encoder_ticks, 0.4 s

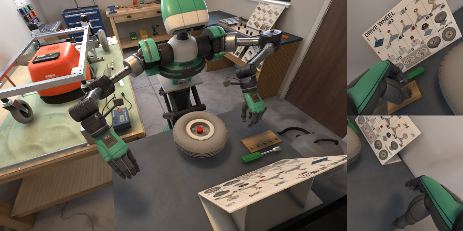R joints 76 65 -44 74 89 -78 -25, 583 -436 193, 0 0 -100, 89 46 0, 95, tips 15 -8 124, 21 102 126, 4 102 125, -12 103 122, -27 100 104. L joints 110 44 -100 108 62 -67 73, 563 94 148, 5 -8 -100, -100 0 -5, 10, tips 15 -29 124, 16 -64 126, 6 -44 74, -10 -40 66, -22 -39 60. Torso joints 232. Base. Camera 939 -349 690, -70 20 -69, 34 94 -7
2911,2791,1548,2888,3058,1163,1768,95,15,-8,124,21,102,126,4,102,125,-12,103,122,-27,100,104,3304,2549,914,3279,2754,1285,2882,10,15,-29,124,16,-64,126,6,-44,74,-10,-40,66,-22,-39,60,232,0,0,2048

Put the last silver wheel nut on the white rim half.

2911,2790,1548,2887,3057,1163,1768,95,15,-9,124,21,102,125,4,102,125,-12,103,122,-28,102,104,3221,2650,924,3175,2913,1511,2491,10,15,-29,124,15,-64,126,6,-43,74,-10,-40,66,-22,-39,60,232,0,0,2048
